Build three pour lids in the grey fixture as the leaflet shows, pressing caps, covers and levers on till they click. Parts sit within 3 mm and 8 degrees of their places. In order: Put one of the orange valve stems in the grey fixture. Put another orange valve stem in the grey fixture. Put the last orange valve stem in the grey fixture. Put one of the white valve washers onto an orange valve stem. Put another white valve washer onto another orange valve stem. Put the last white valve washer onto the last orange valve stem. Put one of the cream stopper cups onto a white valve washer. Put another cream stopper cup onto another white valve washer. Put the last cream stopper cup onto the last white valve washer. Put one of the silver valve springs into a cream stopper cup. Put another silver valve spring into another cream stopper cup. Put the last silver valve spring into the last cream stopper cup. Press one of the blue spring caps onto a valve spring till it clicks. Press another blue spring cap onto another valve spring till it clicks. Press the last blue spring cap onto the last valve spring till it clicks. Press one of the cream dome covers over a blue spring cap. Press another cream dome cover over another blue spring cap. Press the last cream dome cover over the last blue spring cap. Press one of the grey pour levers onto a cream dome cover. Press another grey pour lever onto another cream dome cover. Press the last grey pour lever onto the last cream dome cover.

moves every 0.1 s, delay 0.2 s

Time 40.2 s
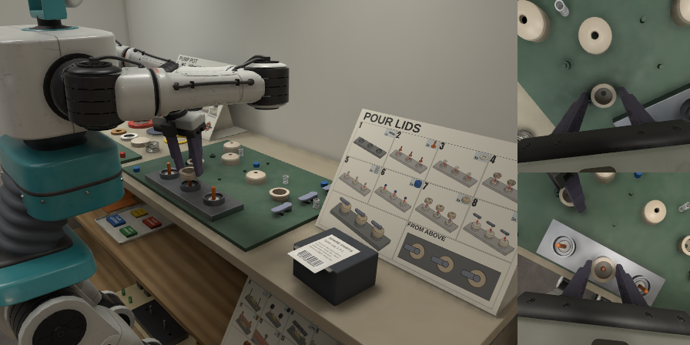C523 R454613522512597521586500450052e503542460 L451625570500600500534500406068e381540588

R499508500501500500500
R500503500
hold
hold
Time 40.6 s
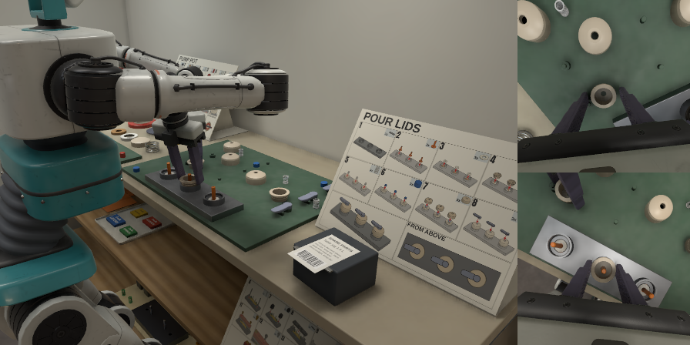C523 R454618522512597521586500450052e503545459 L451625570500600500534500406068e381540588

R500501500
R500501500500500499516 L500500500500500500478
hold
hold
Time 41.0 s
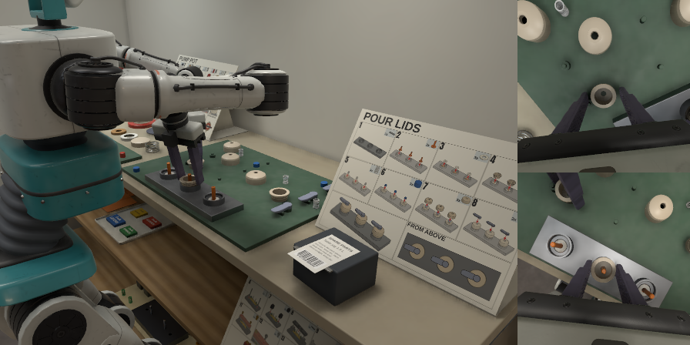C523 R454618522512597521586500450052e503545459 L451625570500600500534500406068e381540588

hold
R500500500
hold
R500495500 L499496499
R500487500 L498489497
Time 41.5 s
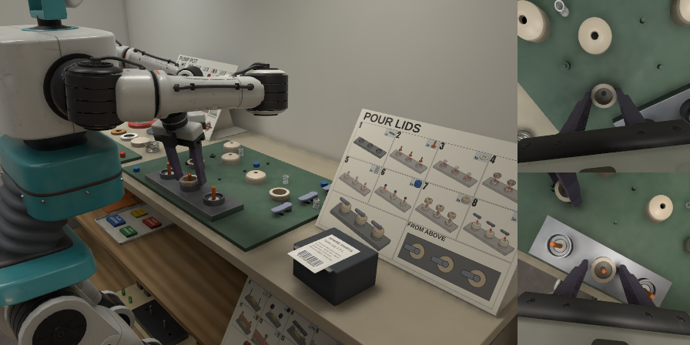C523 R455619522513597521586499450068e503545460 L451625570500600500534500406052e381540588

R505482499499500501500 L496482490
R515480498 L492479479
R529486496498500501500 L489478469
R540497493496500502500 L486476463e499484500
